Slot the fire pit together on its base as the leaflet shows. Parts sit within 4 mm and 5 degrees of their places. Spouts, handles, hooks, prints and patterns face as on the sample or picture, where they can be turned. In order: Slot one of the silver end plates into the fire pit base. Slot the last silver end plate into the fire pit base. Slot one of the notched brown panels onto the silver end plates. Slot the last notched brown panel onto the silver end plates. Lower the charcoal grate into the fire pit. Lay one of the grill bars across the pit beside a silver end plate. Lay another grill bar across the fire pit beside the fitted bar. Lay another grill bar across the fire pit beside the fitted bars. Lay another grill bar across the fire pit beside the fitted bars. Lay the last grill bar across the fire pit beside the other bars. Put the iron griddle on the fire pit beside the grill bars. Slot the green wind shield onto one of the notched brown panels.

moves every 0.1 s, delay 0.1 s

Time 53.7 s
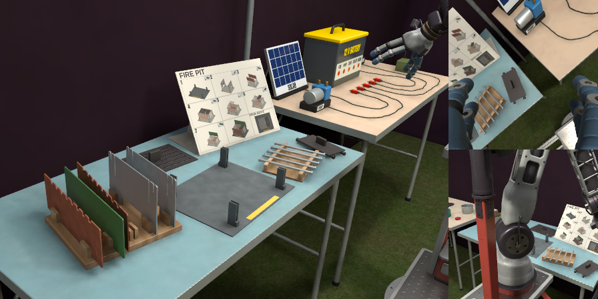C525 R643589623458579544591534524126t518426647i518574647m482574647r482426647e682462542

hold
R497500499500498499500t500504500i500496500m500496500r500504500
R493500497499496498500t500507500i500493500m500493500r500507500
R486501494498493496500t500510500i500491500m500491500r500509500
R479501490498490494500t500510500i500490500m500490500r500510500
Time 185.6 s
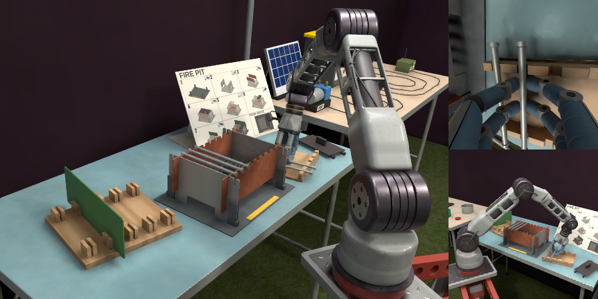C525 R556662585486594468540535585004t518490647i518510646m482510647r482489647e577547528

R493466493500501499500
R486459486
R479459480500502500500
R473459475500503500500
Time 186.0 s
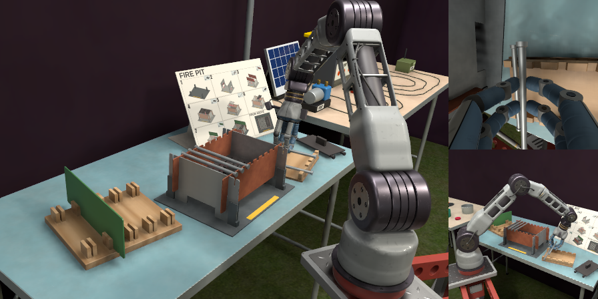C525 R552648581486594469541534585004t518490647i518510646m482510647r482489647e576538519

R470461472499503500500
R467464469499503500500
R466467468500503500500
R464473465500504500500
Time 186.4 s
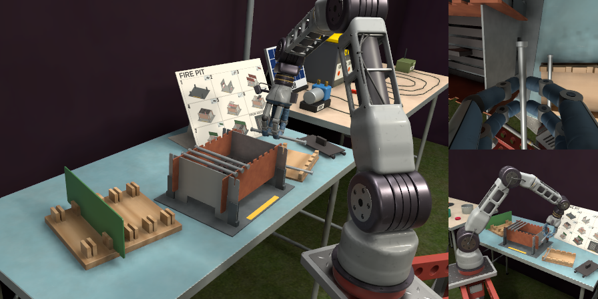C525 R539633570485594469545534583004t518490647i518510646m482510647r482489647e572529507

R461478463499504500500
R459487462499504500500
R459495462500504500500
R460503462500504500500
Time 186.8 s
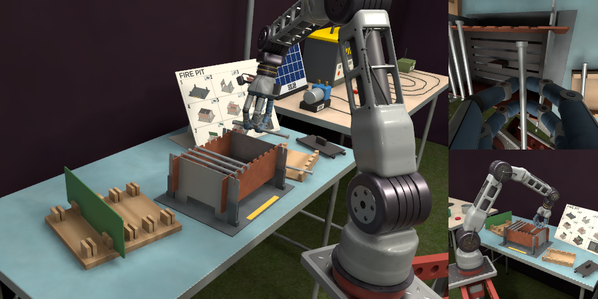C525 R523625555484594470549534580004t518490647i518510646m482510647r482489647e568524496

R463507464500504500500
R467510469499503500500
R472510474499503500500
R482511483
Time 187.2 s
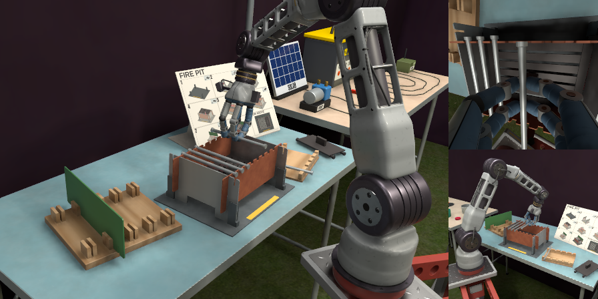C525 R508628542483594471553534578004t518490647i518510646m482510647r482489647e563523490

R491510491
R497507498
hold
hold
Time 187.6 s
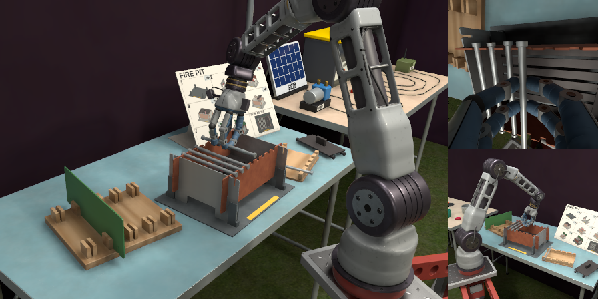C525 R504632539483594471554534577004t518490647i518510646m482510647r482489647e561523491

hold
R501503500500500501500
R501506500
R501509500
R500509501
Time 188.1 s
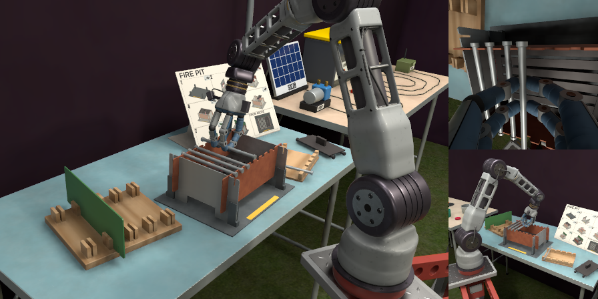C525 R504633539482594471554534577004t518490647i518510646m482510647r482489647e561524491

R500509500
R500508500
hold
hold
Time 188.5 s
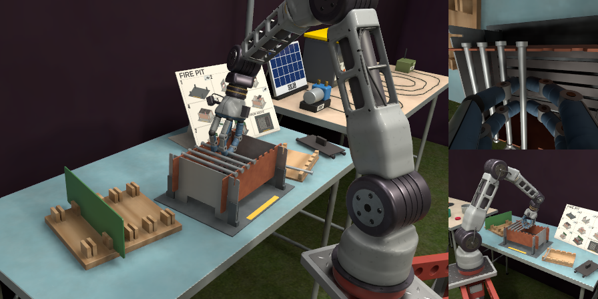C525 R504637539482594471554534577004t518490646i518510646m482510647r482489647e560525492

hold
Rt500505498i500494497m500493497r500507497
R500500500t500501500i500499500m500499500r500501500
Rt500499500i500501500m500501500r500499500
hold
Rt500499500i500501500m500501500r500499500
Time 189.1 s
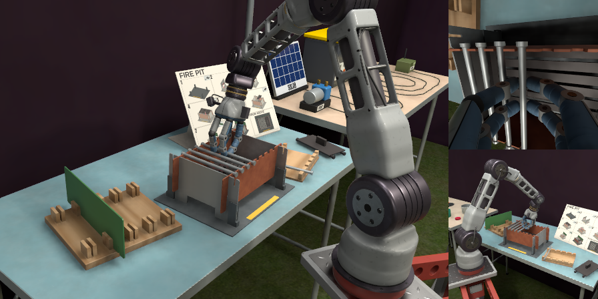C525 R504637539482594471554534577008t518488647i518512647m482511647r482488647e560525492

Rt500499500
Rt500497500i500503500m500503500r500497500
hold
Rm500503500
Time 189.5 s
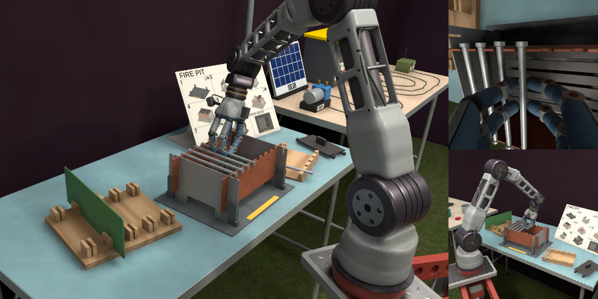C525 R504637539482594471554534577013t518485647i518514647m482514647r482485647e560525492

hold
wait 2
R501493501
R503485504
R512478512501499500500
